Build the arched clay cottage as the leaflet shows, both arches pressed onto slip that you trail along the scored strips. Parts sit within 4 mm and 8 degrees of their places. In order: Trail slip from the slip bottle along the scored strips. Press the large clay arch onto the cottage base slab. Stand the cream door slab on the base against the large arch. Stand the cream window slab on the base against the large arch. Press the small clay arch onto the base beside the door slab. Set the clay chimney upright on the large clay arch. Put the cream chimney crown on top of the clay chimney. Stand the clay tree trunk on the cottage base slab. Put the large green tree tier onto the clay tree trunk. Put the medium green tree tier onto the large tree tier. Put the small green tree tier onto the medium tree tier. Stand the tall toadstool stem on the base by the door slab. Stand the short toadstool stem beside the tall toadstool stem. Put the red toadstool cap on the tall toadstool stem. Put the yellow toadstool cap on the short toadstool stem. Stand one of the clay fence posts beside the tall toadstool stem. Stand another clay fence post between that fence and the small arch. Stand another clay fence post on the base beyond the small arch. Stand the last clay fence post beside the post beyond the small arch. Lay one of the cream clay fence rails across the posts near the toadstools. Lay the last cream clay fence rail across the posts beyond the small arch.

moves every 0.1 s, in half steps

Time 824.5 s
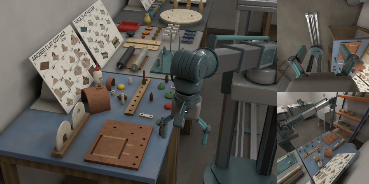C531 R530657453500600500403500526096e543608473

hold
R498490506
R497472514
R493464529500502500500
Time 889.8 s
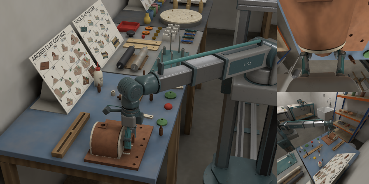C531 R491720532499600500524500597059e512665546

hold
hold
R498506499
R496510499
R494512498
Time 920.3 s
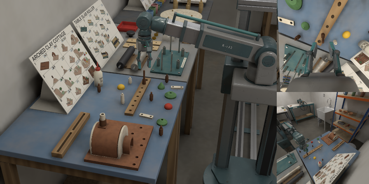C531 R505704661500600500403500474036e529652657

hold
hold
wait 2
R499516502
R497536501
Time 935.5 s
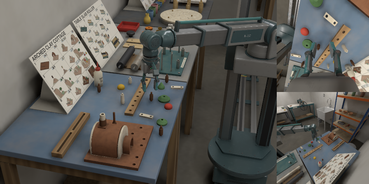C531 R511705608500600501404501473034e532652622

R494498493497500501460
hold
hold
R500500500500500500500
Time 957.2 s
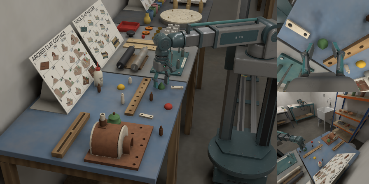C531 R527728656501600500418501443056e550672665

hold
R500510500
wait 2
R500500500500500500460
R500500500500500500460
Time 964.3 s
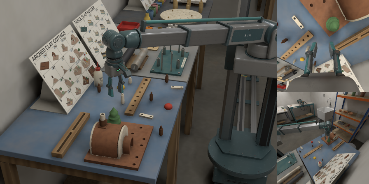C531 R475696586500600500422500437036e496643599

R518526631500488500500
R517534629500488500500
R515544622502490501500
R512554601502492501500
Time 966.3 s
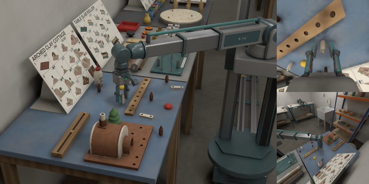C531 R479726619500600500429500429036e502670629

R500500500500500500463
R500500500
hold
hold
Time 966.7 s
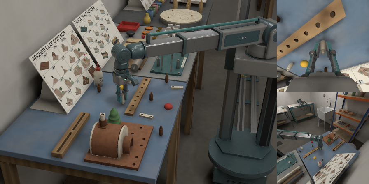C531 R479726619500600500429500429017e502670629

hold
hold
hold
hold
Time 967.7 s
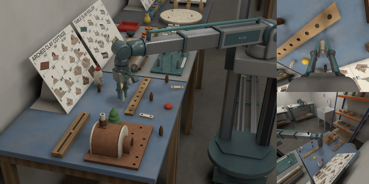C531 R480719616500600500428500431016e502664627

R521440396500526500500
R524452383500530500500
R527464375500532500500
R526472371500532500500
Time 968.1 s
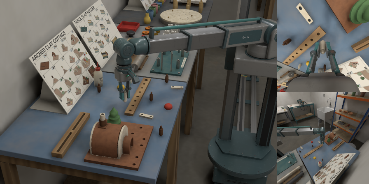C531 R484710597500600500417500444016e505656610

R527480369500530500500
R527490369500530500500
R528506371500530500500
R526522377498530499500
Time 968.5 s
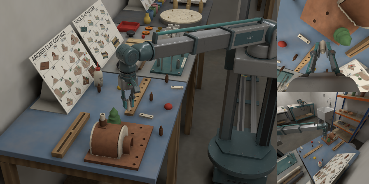C531 R488708575500600501409500460016e508654589

R522540397498526499500
R515550422498520499500
R510550450
R506542472
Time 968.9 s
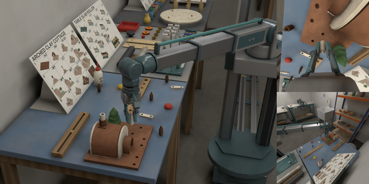C531 R491716560500600500404500472016e510661576

R505526487
R502512494
hold
hold
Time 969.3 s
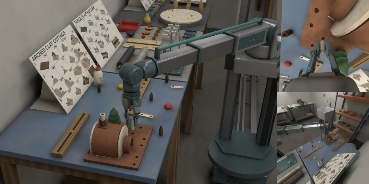C531 R492719558500600500404500472016e511663575

hold
R501506498
R500512496
R500514494
R500514494
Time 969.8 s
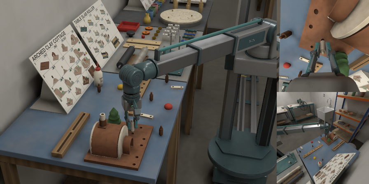C531 R492721558500600500404500472016e511665574

R501512496
R501510498
R500510500
R500512500
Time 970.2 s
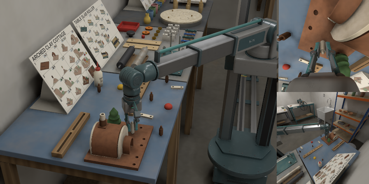C531 R492723557500600500404500472016e511667574

R500514500
R500514500
hold
hold
hold
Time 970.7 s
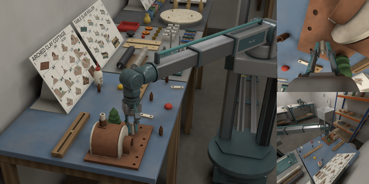C531 R492724557500600500404500472016e511668574

R500502500500500500512
hold
hold
R500502500
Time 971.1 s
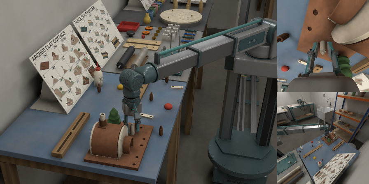C531 R492725557500600500404500472028e511669574

hold
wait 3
R500474500
R500446500
R500418504
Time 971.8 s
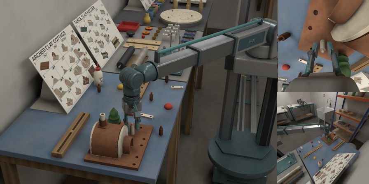C531 R492721557500600500404500472028e511666574

R501406515500500500509
R497416546
R495432580
R494458609
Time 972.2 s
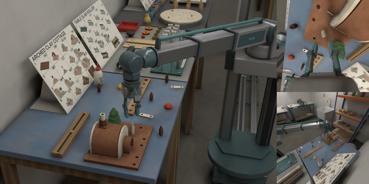C531 R492707564500600500404500472037e511653580

R495478624
R494494633502502501500
R494500637
R494502637
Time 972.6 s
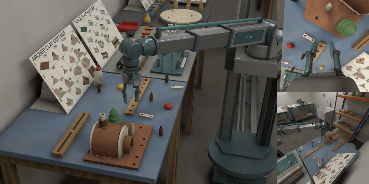C531 R491704585500600500404500472037e511651600

R494504637500502500500
R494504637
R494506637
R494504637
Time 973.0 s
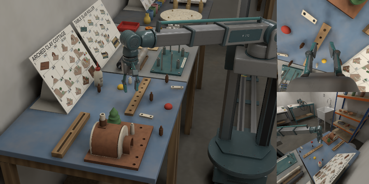C531 R490705609500600500404500473037e511652621

R493504636
R493504636
R494506637
R494506637503502499500
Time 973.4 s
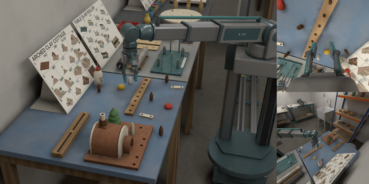C531 R489706632500600500404500473037e511652642

R495506635
R494512633
R495522629
R496536610
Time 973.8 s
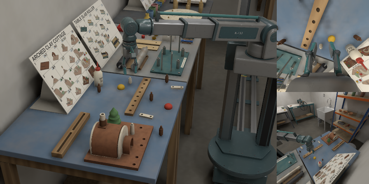C531 R488708655500600500403500474037e511654662

R497546587
R496548554
R497542529
R500526511
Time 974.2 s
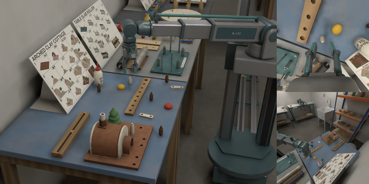C531 R487715667500600500403501474037e511661672

hold
R499504502
hold
hold
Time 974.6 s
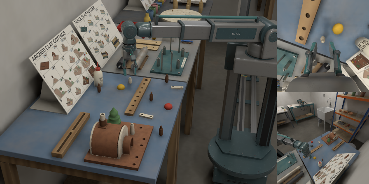C531 R487717667500600501403500474037e511662672

R500516500
R500530500
R500544500
R500546500
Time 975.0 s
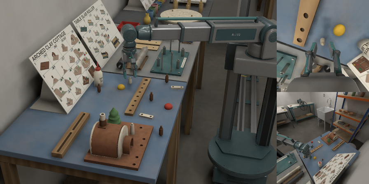C531 R487722667500600501403501474037e511666672

R500542500
R500532500
R500518500
R500508500497500501500
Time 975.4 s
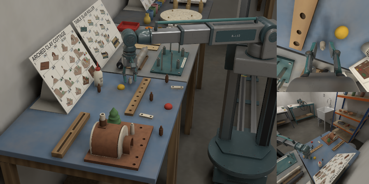C531 R487727667500600501403501474037e511671672

hold
R500500500500500500463
hold
hold
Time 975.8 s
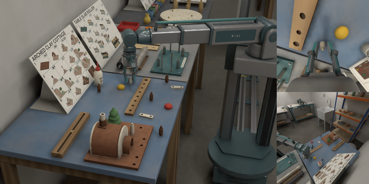C531 R487727667500600500403500474022e511671672

hold
hold
hold
hold
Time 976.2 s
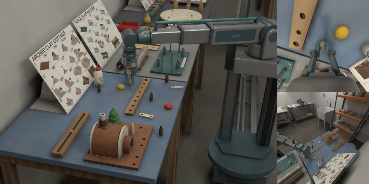C531 R487727667500600500403500474017e511671672

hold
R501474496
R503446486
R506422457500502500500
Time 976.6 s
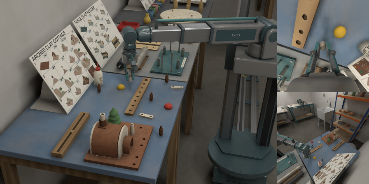C531 R487722666500600500403500474017e511668672

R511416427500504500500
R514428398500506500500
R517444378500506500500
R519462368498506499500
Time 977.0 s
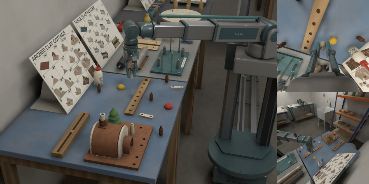C531 R490710649500600501403500477017e513657659

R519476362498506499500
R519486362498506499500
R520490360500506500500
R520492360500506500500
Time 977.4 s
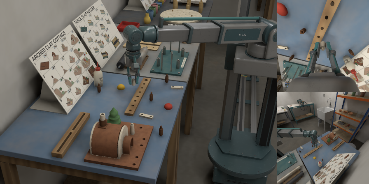C531 R493707625500600501402500481018e515654638

R520492360498506499500
R520492360498506499500
R520494360498506499500
R520500360500506500500
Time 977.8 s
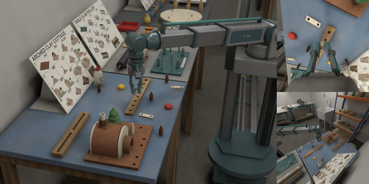C531 R496706601500600500401500484017e517653617

R520508360500506500500
R518522363500506500500
R518536370497506501500
R514552392497506501500
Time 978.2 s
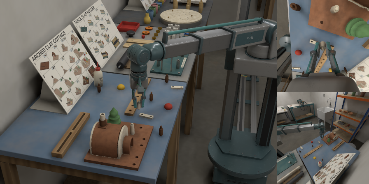C531 R499710578500600501401500488017e518655595

R512560414
R508556445
R505546470
R503528486
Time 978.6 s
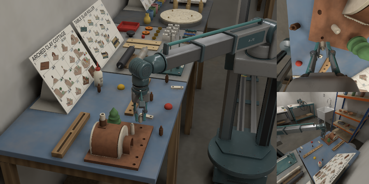C531 R501719569500600500401500489017e520663585

hold
hold
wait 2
R501506498
R501512496
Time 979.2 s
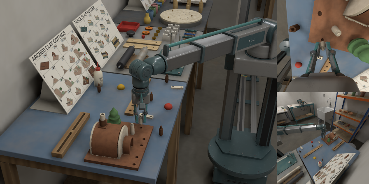C531 R501720568500600500401500489017e520665585

R500516496
R500514496
R501512496
R501510498
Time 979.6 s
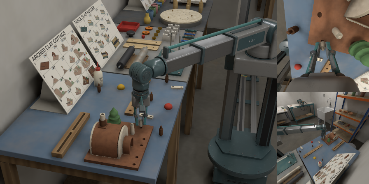C531 R501723568500600500401500489017e520667584

R501510498
R500512500
R500514500
R500514500
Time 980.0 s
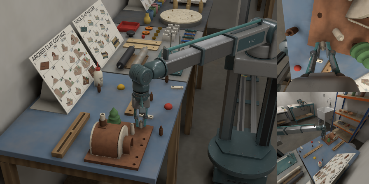C531 R501725568500600500401500489017e520669584

hold
hold
hold
R500506500501500498511
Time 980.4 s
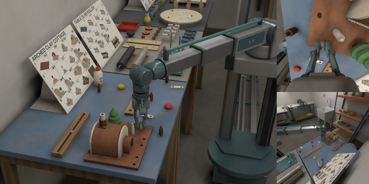C531 R501725567500600500401500489016e520670584

hold
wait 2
R500498500
hold
hold
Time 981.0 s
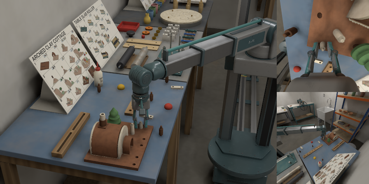C531 R501726567500600500401500489028e520670584

hold
R500474500
R501448503
R506426511
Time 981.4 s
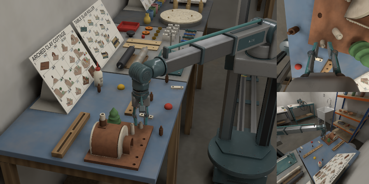C531 R501721568500600500401500489027e520667584

R519420524500500500528
R536434550
R557452575500502500500
R572476596
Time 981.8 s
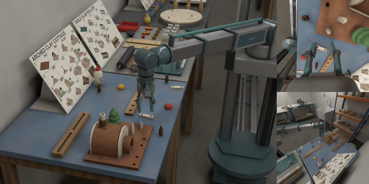C531 R508710577500600500401500490045e525657591

R578492605
R579504607500502500500
R578510609
R579518607
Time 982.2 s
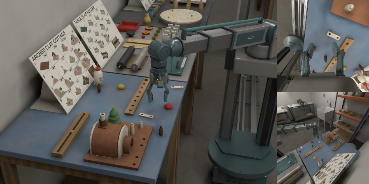C531 R521711595500600499400500491055e539657608

R575528602
R564540585502502501500
R548550565
R532548540
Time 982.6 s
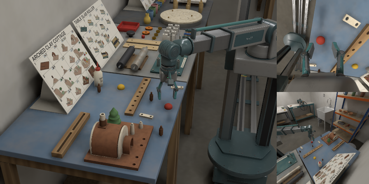C531 R531718609500600500400500492055e551662623

R516540521501500498500
R505526508
hold
hold
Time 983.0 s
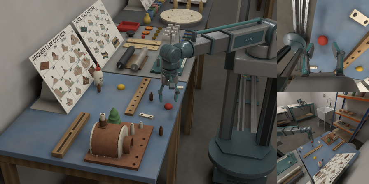C531 R533722611500600500400500491056e553667625

hold
R502520501
R502540501
R502548501
R502542501
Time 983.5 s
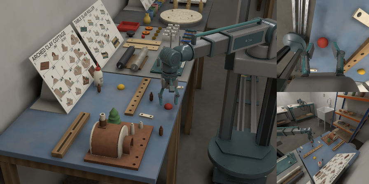C531 R533727611501600500400501491055e553671625

R500526500
R500514500
hold
hold
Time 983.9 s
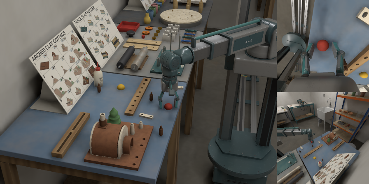C531 R533730611500600500400500491056e553674625

R500500500499500502460
R500500500500500500460
R500500500500500500460
R500500500500500500460
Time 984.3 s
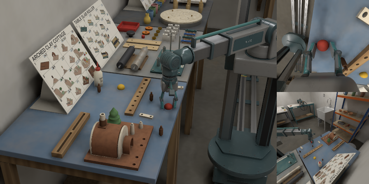C531 R533730611500600500400500491037e553674625

R500500500500500500460
R500500500500500500490
R500500500500500500490
R500500500500500500490
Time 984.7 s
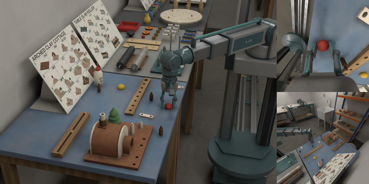C531 R533730611500600500400500491036e553674626

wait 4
R499476497
R494450493
R481426476
R467416457
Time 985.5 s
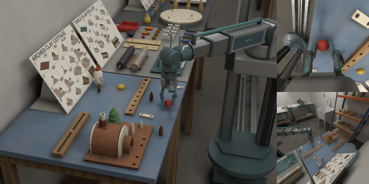C531 R532724610500600500400500491036e552668624

R452418435
R440428421
R432444410500498500500
R427456406
